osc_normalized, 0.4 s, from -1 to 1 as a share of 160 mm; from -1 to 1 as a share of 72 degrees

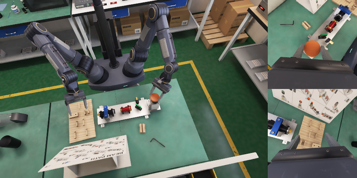R 392 -260 175, 54 -10 -84, 37 -87 34, 90. L 397 240 158, 33 -47 -82, -82 -58 0, 58. Base. Camera 820 74 1049, -50 4 -87, 18 98 -6

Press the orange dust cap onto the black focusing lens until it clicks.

[0.000, 0.000, 0.000, 0.000, 0.000, 0.000, -0.64, -0.005, 0.013, -0.072, -0.006, -0.007, 0.000, 0.12, 0.000, 0.000, 0.000]
